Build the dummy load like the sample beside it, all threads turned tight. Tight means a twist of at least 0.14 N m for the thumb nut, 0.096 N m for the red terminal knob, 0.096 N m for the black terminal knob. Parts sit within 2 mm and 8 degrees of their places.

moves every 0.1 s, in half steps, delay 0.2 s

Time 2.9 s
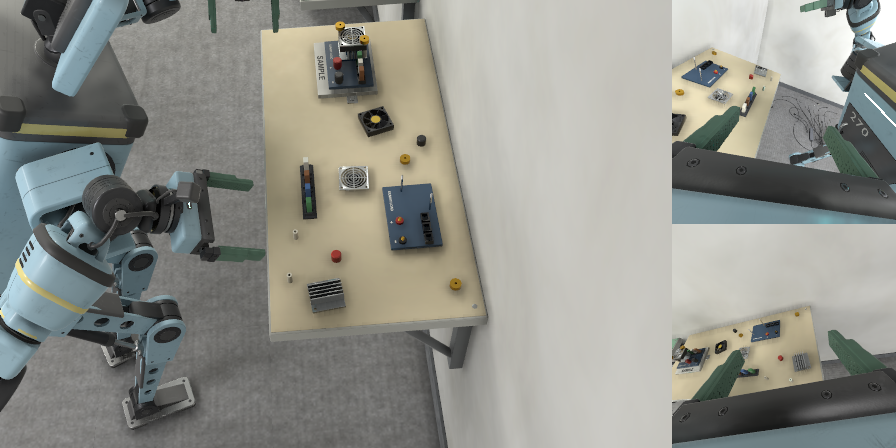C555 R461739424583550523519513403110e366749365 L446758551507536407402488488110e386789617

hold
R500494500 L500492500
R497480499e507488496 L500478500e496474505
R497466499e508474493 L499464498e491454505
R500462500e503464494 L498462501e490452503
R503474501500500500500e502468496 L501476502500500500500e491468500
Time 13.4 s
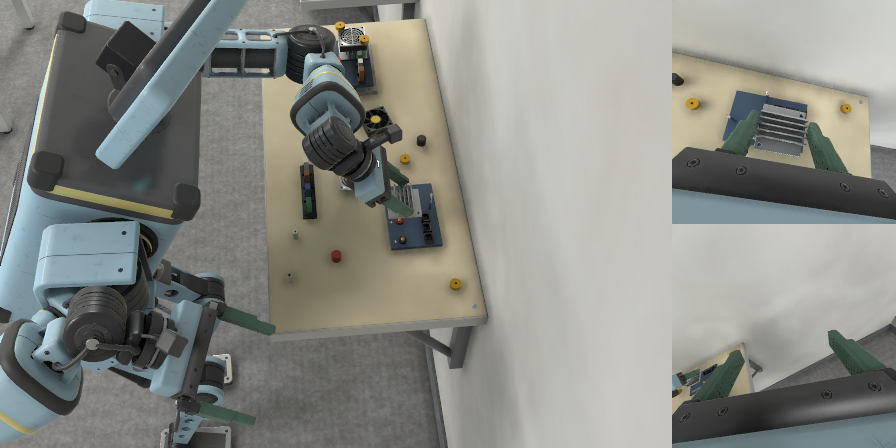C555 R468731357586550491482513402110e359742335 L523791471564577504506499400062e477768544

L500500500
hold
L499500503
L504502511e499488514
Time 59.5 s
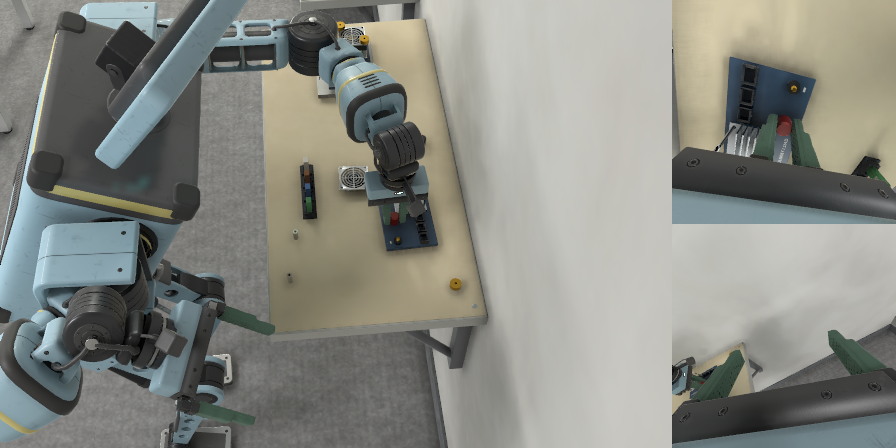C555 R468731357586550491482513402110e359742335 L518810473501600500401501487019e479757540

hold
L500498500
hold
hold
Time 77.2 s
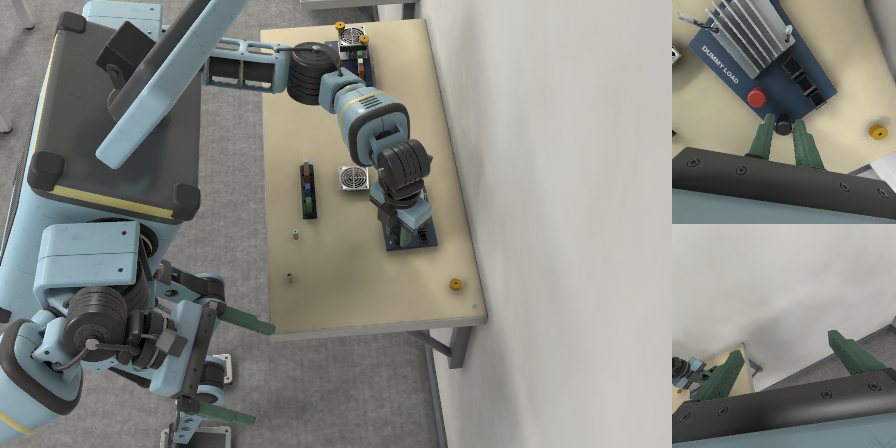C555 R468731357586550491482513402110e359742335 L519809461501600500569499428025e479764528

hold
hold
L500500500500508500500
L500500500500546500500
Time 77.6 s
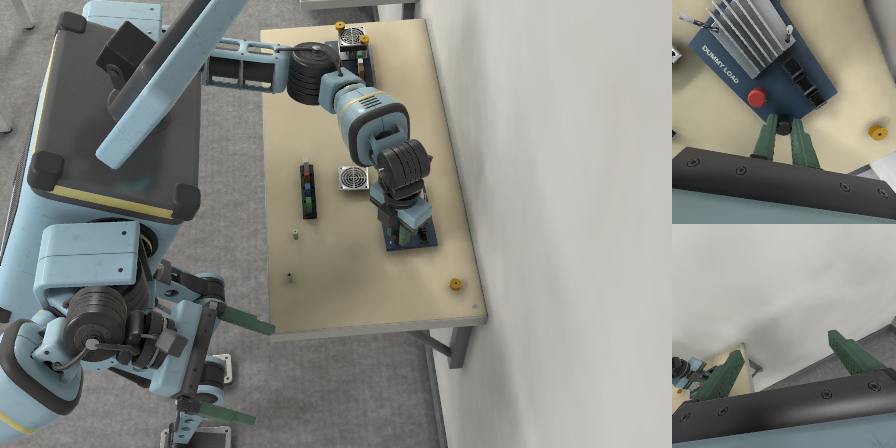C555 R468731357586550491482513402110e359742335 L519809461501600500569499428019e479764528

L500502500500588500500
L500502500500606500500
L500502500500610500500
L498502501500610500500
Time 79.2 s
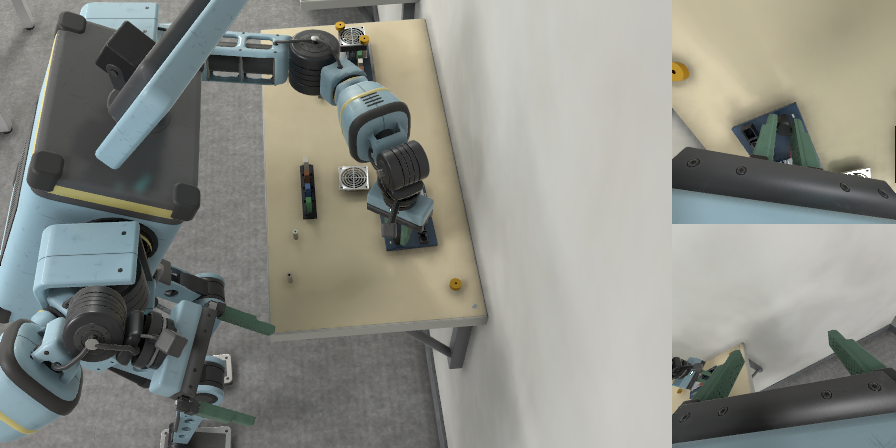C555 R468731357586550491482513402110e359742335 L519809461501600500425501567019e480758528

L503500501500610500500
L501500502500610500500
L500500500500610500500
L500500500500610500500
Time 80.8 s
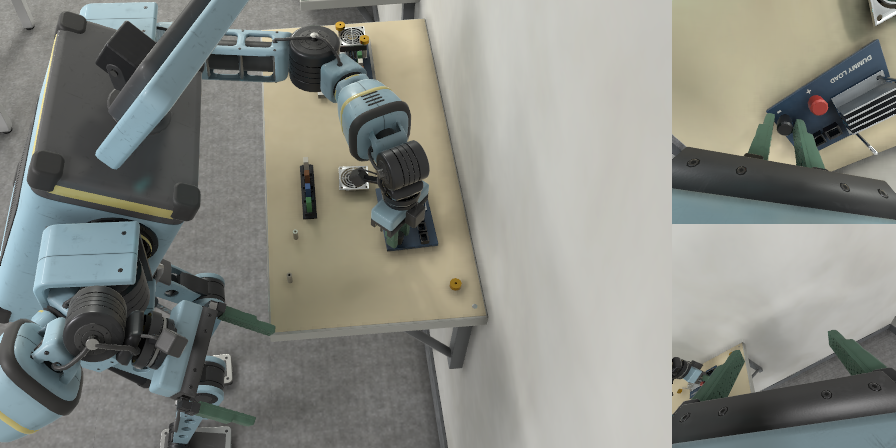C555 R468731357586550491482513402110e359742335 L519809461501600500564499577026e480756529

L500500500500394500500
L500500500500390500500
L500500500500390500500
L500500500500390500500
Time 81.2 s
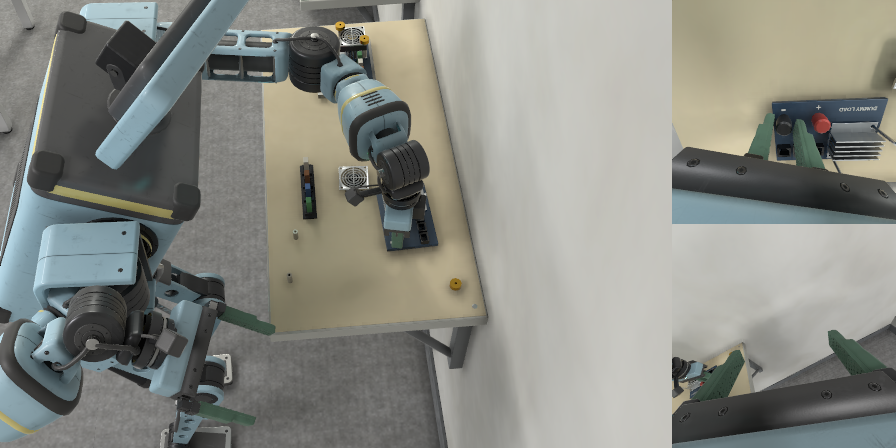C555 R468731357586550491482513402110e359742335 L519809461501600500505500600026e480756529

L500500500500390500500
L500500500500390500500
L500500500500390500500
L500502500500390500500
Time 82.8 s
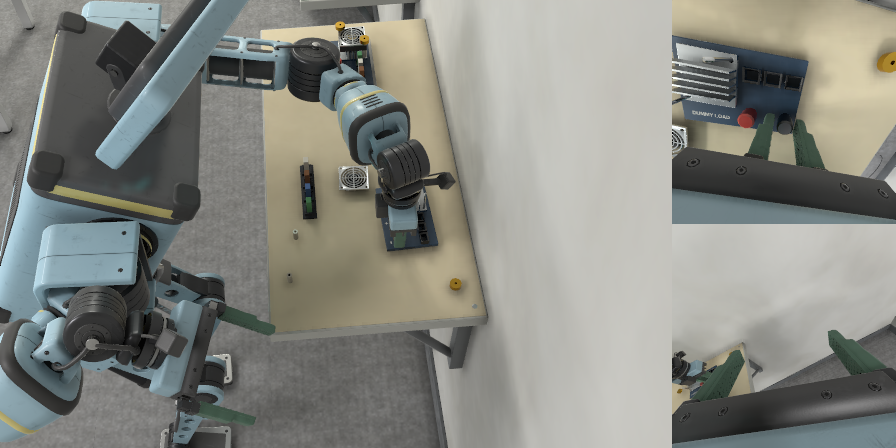C555 R468731357586550491482513402110e359742335 L519809461501600500516499401026e480762528

L500498500500436500500
hold
L500500500500496500500
L500500500500500500474
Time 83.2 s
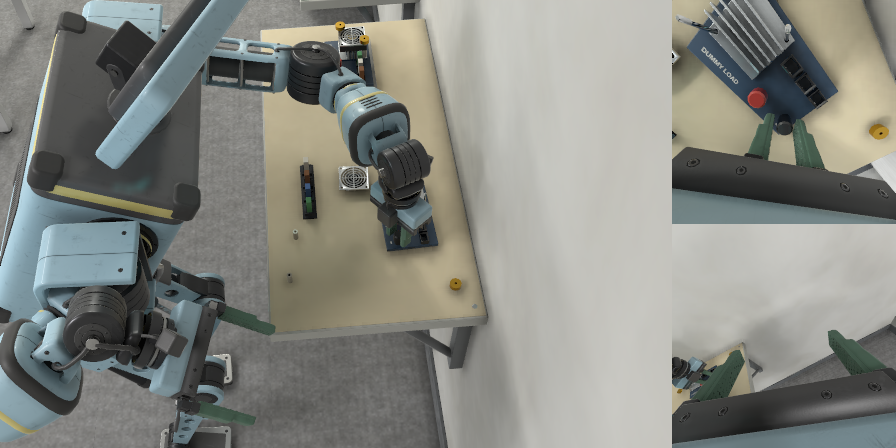C555 R468731357586550491482513402110e359742335 L519809461501600499569499428026e479764528

hold
hold
hold
L500500500500508500500
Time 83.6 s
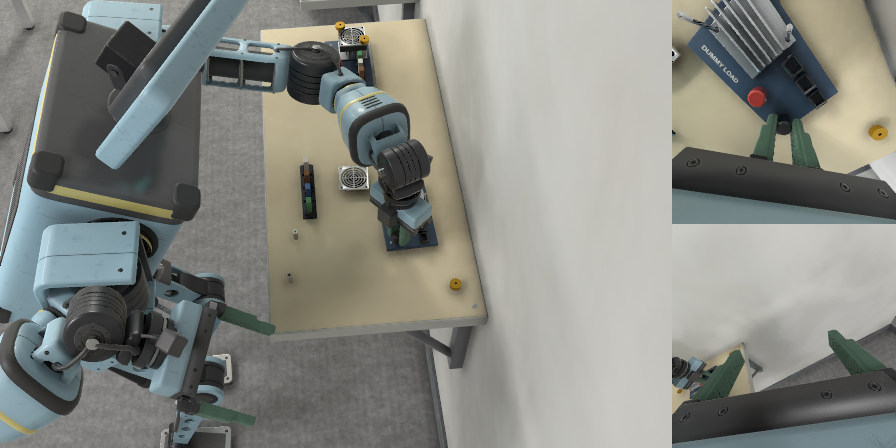C555 R468731357586550491482513402110e359742335 L519809461501600499569499428019e479764528

L500502500500546500500
L500502500500588500500
L500502500500606500500
L500502500500610500500
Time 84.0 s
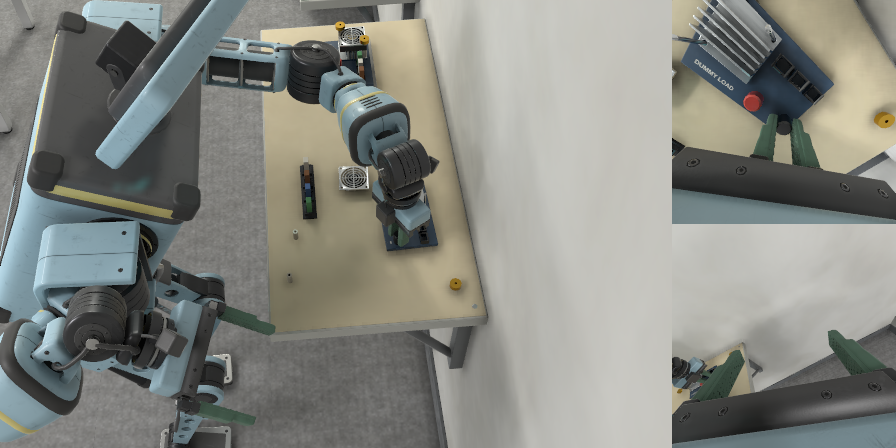C555 R468731357586550491482513402110e359742335 L519809461501600499550499413019e479764528

L500502500500610500500
L500502500500610500500
L500502500500610500500
L500502500500610500500
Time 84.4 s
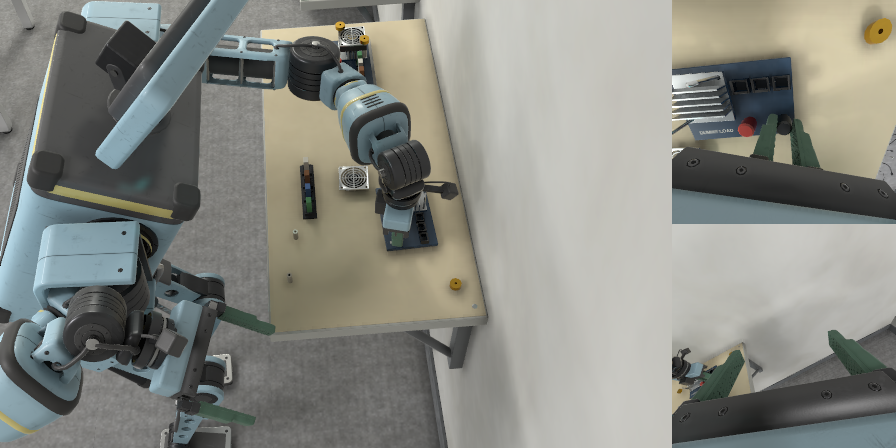C555 R468731357586550491482513402110e359742335 L519809461501600500460500408019e480761528

L500502500500610500500
L500502500500610500500
L500502500500610500500
L500502500500610500500
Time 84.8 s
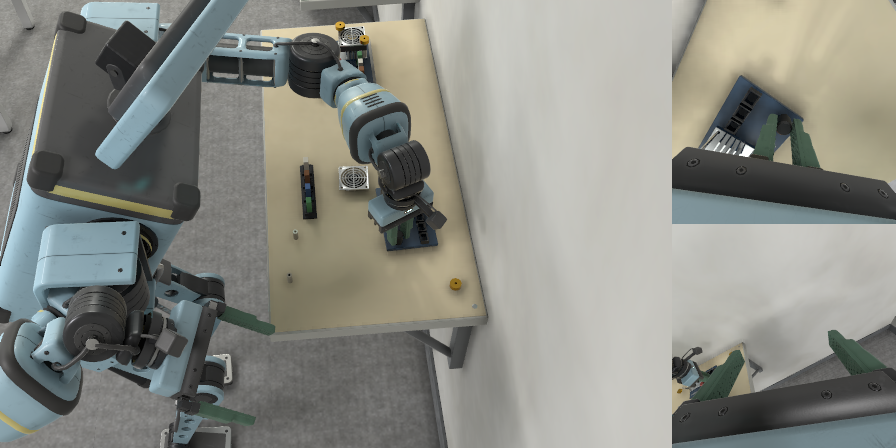C555 R468731357586550491482513402110e359742335 L519809461501600500409501459019e480760528

L500502500500610500500
L500502500498610501500
L500502500498610501500
L500502500500610500500
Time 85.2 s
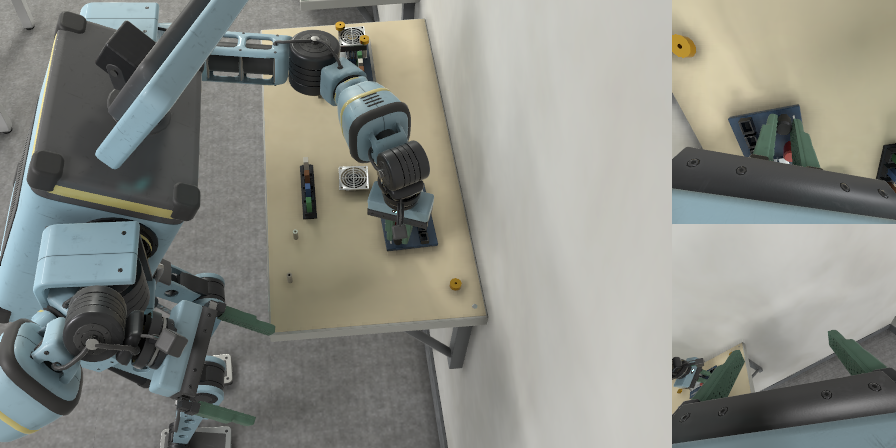C555 R468731357586550491482513402110e359742335 L519809461501600500408501540019e480758528

L500502500500612500500
L500502500500610500500
L500502500500610500500
L500502500500610500500
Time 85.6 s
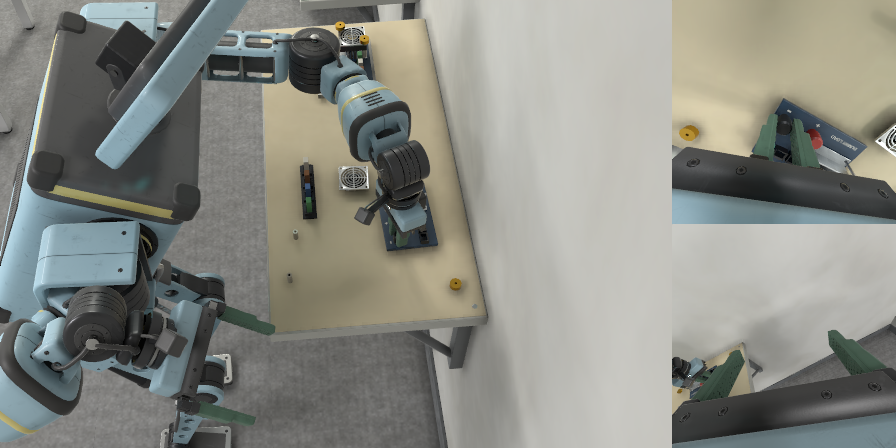C555 R468731357586550491482513402110e359742335 L519809461501600500469500595019e480757529

L500502500500610500500
L500502500500604500500
L500500500500564500500
L500500500500522500500
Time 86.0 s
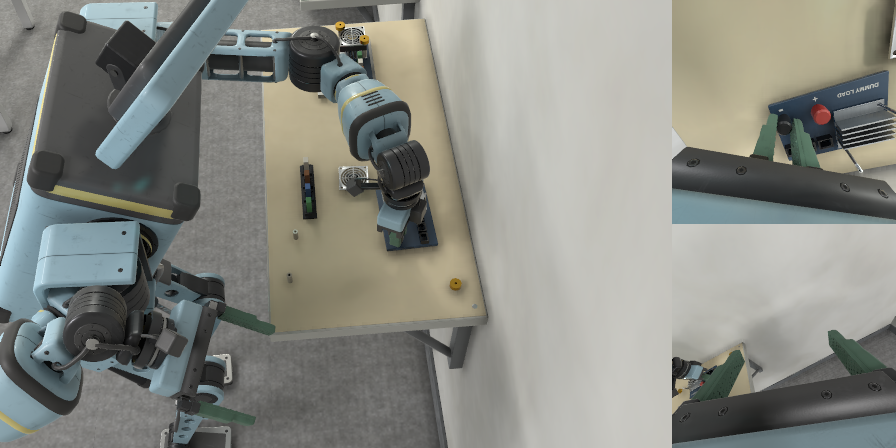C555 R468731357586550491482513402110e359742335 L519810461501600500549499587019e480756529

hold
hold
L499500498500500500510
L499500498500500500507
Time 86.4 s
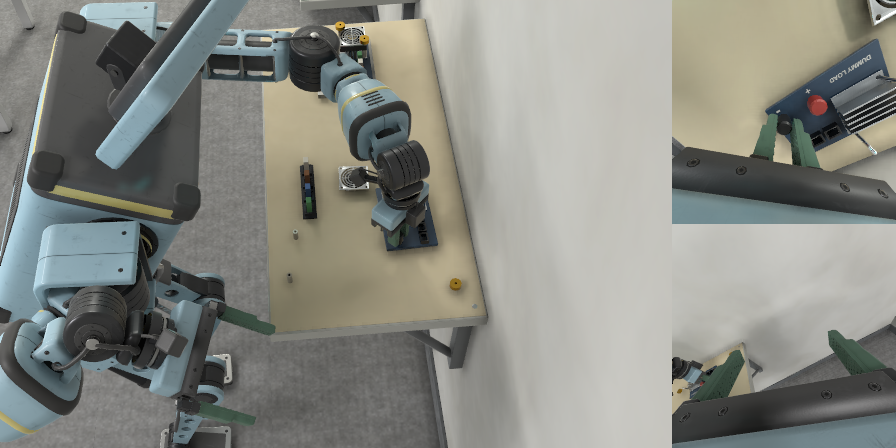C555 R468731357586550491482513402110e359742335 L519810461501600500565499576019e480756529

hold
hold
L501500502500492500500
L501500502500452500500
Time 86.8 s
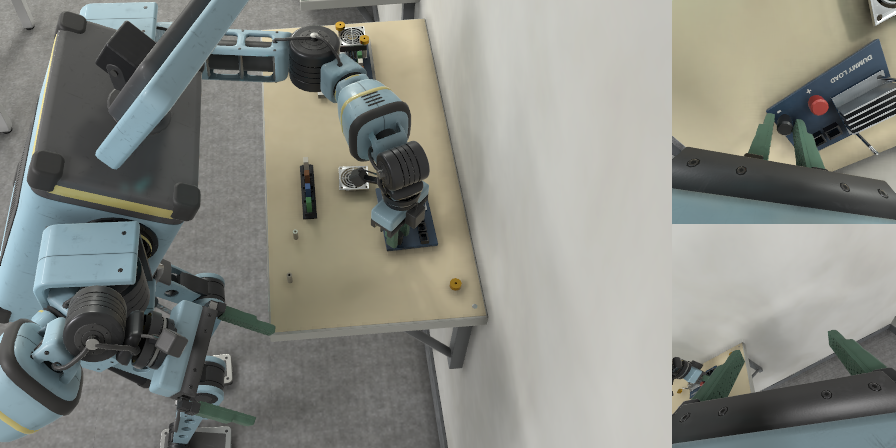C555 R468731357586550491482513402110e359742335 L519810461501600500565499576026e480756529

L500500500500412500500
L500500500500394500500
L500500500500390500500
L500500500500390500500
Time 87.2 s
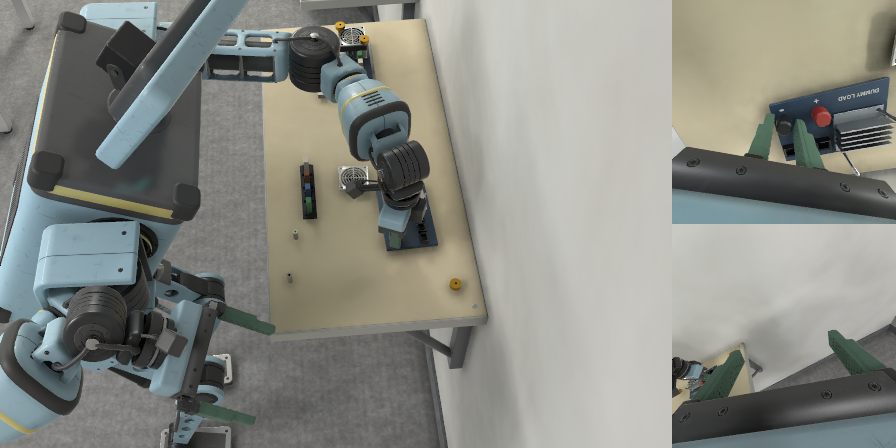C555 R468731357586550491482513402110e359742335 L519810461501600500525500597026e480756529

L500500500500390500500
L500500500500390500500
L500500500500390500500
L500500500500390500500
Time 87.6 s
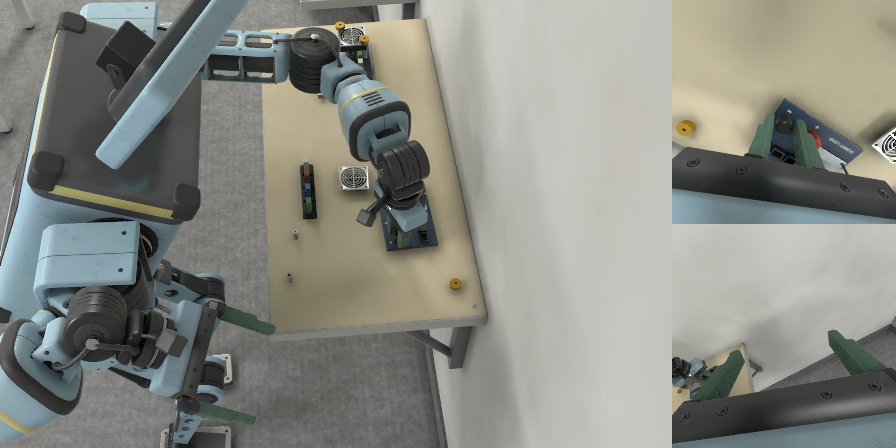C555 R468731357586550491482513402110e359742335 L519809461501600500445501583026e480757529

L500500500500390500500e499514498
L500502500500390500500
L500502500500390500500
L500500500500390500500
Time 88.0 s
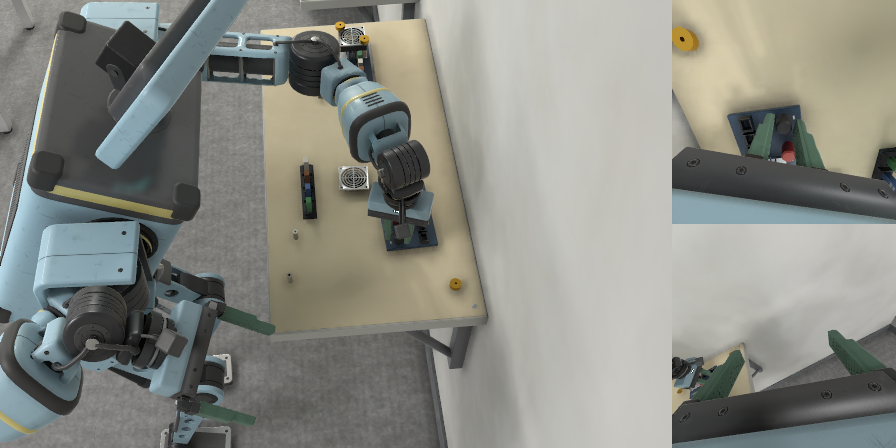C555 R468731357586550491482513402110e359742335 L519809461501600500401501515026e480759528

L500500500500390500500
L500500500502390499500
L500500500502390499500
L500500500500390500500
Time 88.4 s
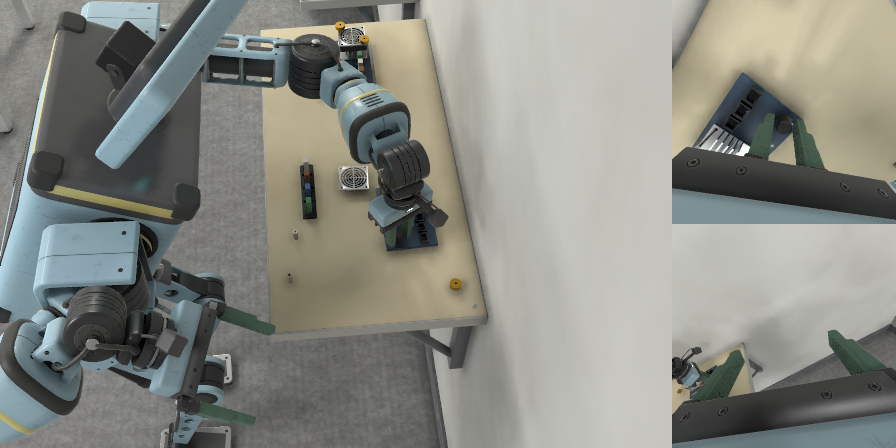C555 R468731357586550491482513402110e359742335 L519810461501600499423500436026e480761528

L500500500500390500500
L500500500500390500500
L500500500500390500500
L500500500500390500500
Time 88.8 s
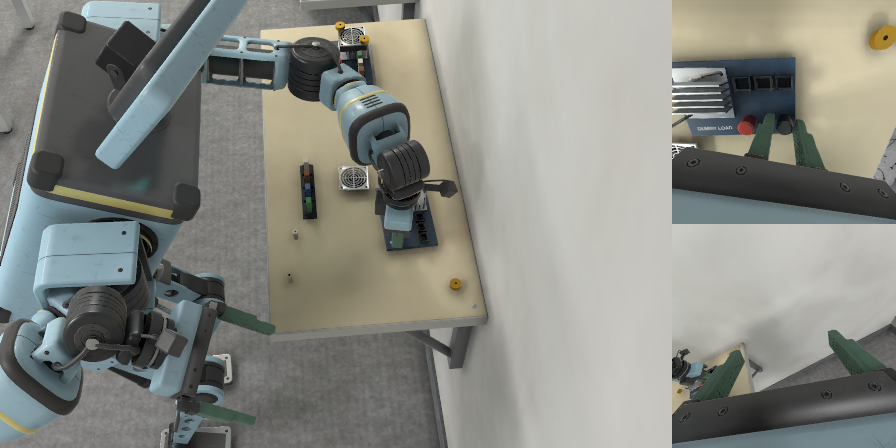C555 R468731357586550491482513402110e359742335 L519810461501600500496500400026e480762528

L500500500500398500500
L500500500500436500500
hold
hold
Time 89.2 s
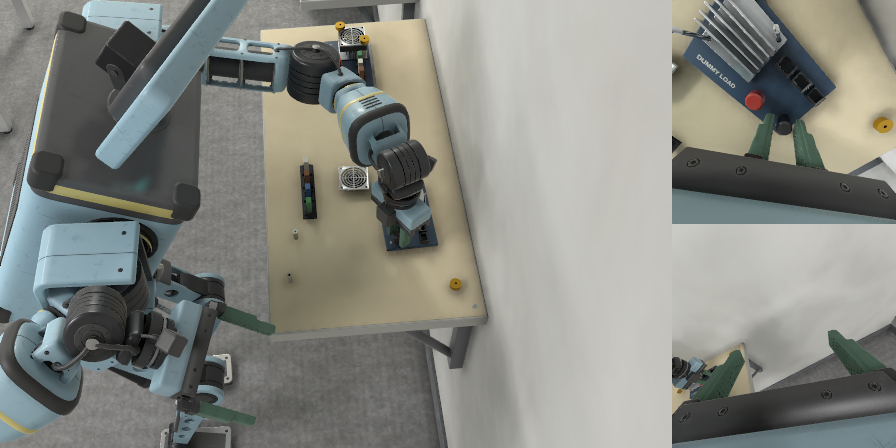C555 R468731357586550491482513402110e359742335 L519810461501600500566499425026e479764528

L499500498500500500474
hold
L500500500
hold
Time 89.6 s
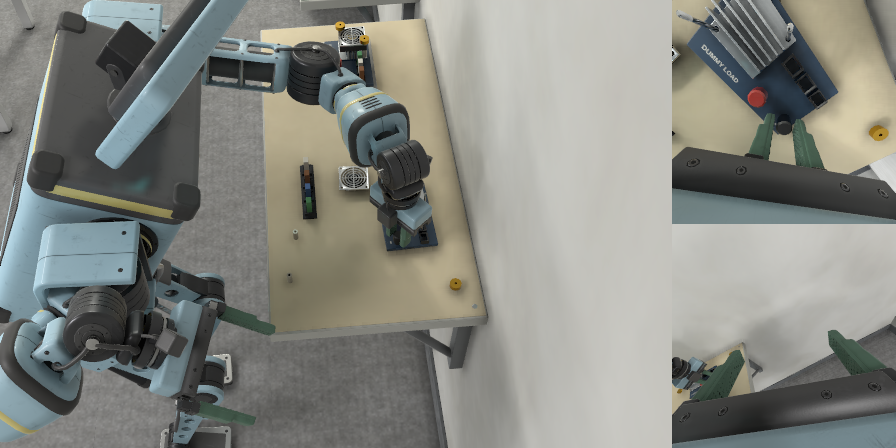C555 R468731357586550491482513402110e359742335 L519809461501600500570499428020e479764528

L500500500500508500500
L500500500500546500500
L500502500500588500500
L500502500500606500500
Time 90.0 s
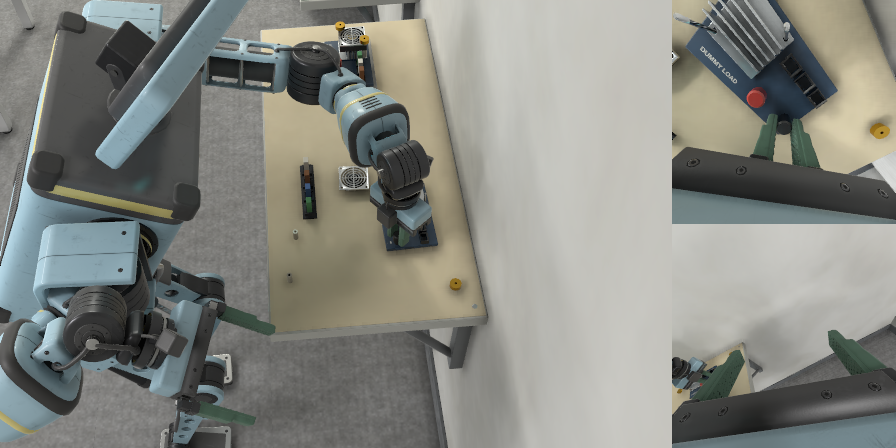C555 R468731357586550491482513402110e359742335 L519809461501600500564499423019e479764528

L500502500500610500500
L500502500500610500500
L500502500500610500500
L500502500500610500500
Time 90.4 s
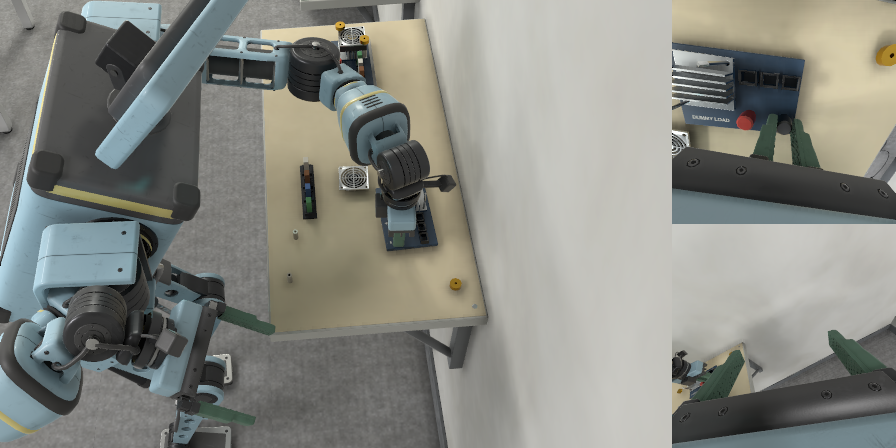C555 R468731357586550491482513402110e359742335 L519810461501600500490500401019e480762528

L500502500500610500500
L500500500500610500500
L500500500500610500500
L500500500500610500500
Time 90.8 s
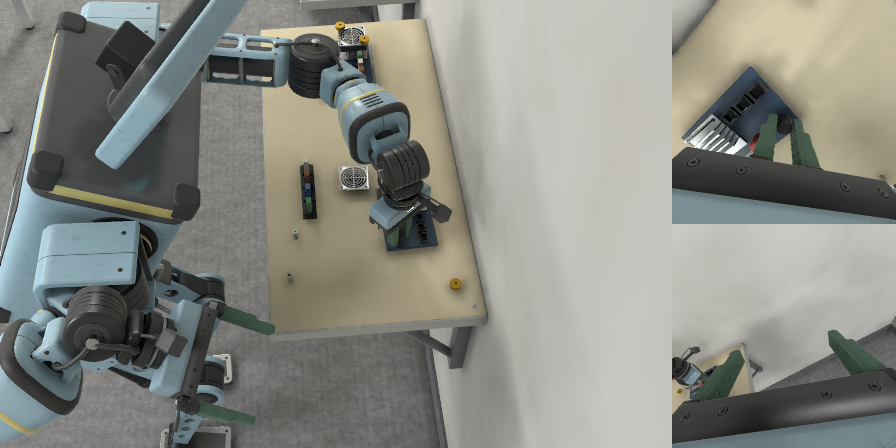C555 R468731357586550491482513402110e359742335 L519810461501600500420501441019e480760528

L500500500500612500500
L500500500500612500500
L500500500500610500500
L499500498500610500500
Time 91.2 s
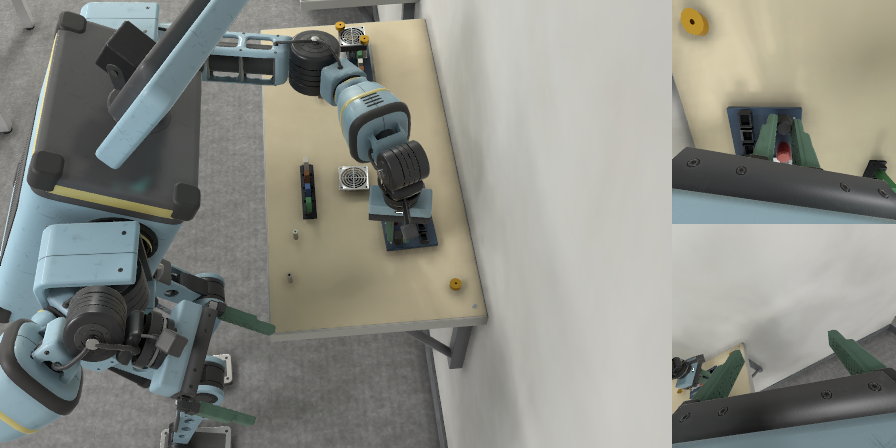C555 R468731357586550491482513402110e359742335 L519810461501600500402501521019e480759529

L499500498500610500500
L499500498500610500500
L500500500500610500500
L500500500500610500500
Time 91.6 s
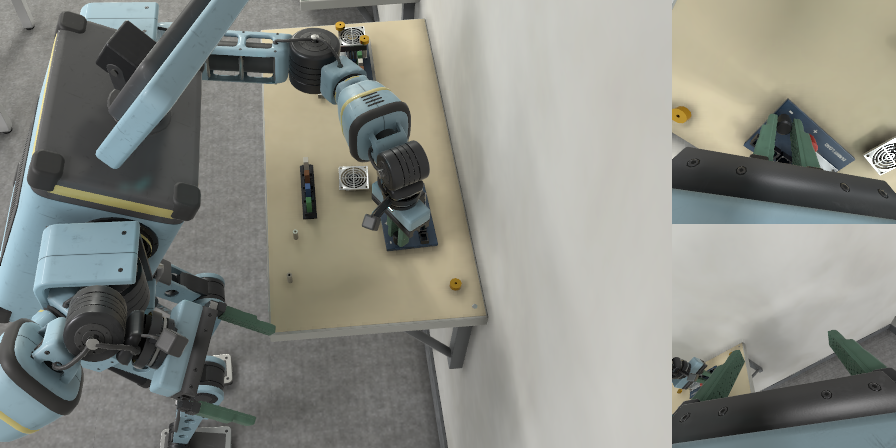C555 R468731357586550491482513402110e359742335 L519810461501600500450501586019e480757529

L500500500500610500500
L499500498500610500500
L499500498500602500500
L500500500500564500500
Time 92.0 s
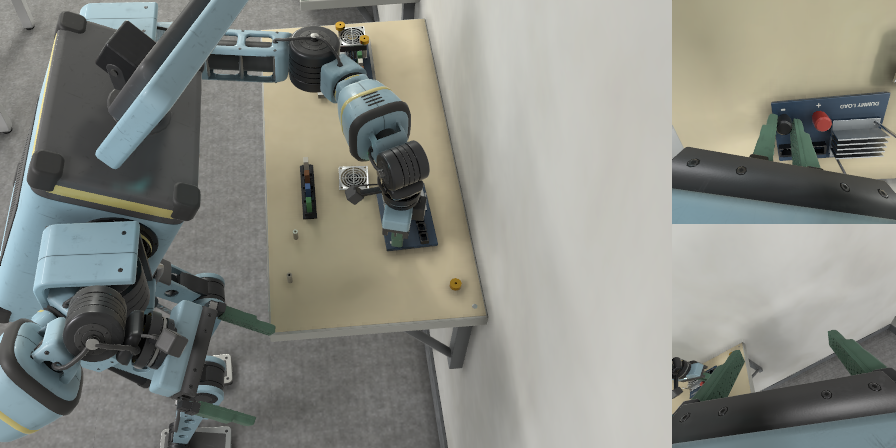C555 R468731357586550491482513402110e359742335 L519810461502600500531500595019e480756529

hold
L500500500500504500500
hold
hold
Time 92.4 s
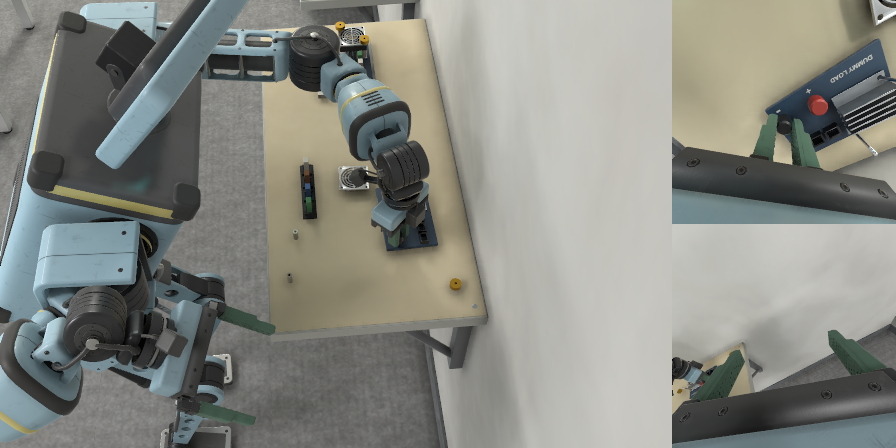C555 R468731357586550491482513402110e359742335 L519810461502600500564499577019e480756529

L500500500500500500510
L500500500500500500507
hold
hold
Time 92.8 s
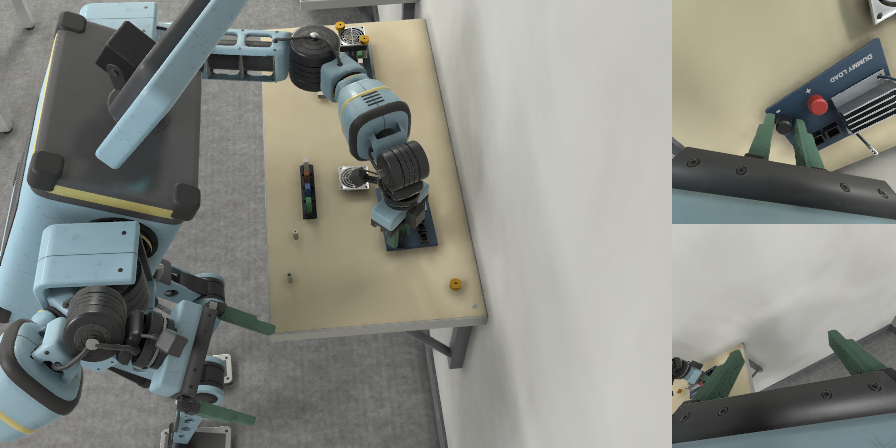C555 R468731357586550491482513402110e359742335 L519810461502600500565499576028e480756529

L500500500500492500500
L500500500500452500500
L500500500500412500500
L500500500500394500500
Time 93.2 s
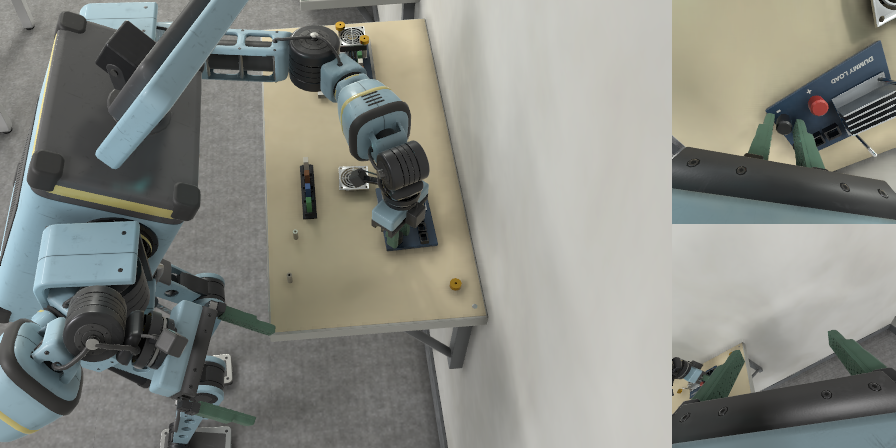C555 R468731357586550491482513402110e359742335 L519810461502600500559499581026e480756529

L500500500500390500500
L500500500500390500500
L500500500498390501500
L500500500498390501500
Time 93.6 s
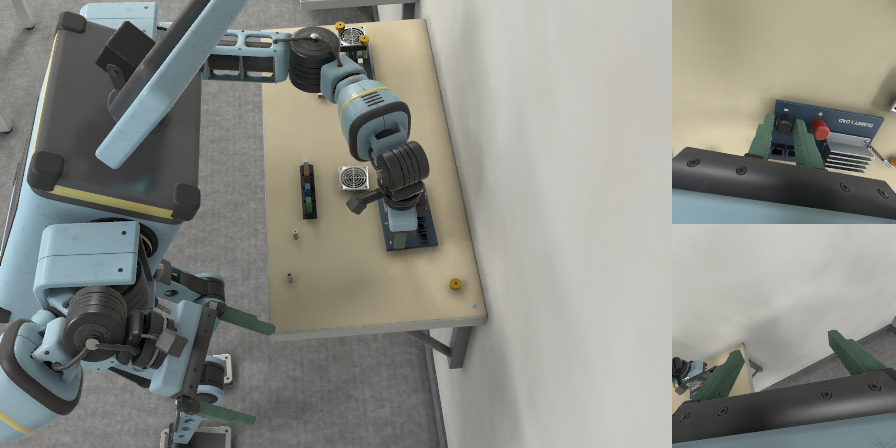C555 R468731357586550491482513402110e359742335 L519810461502600500483500599026e480757529

L500500500500390500500
L500500500500390500500
L500500500500390500500
L500502500500390500500
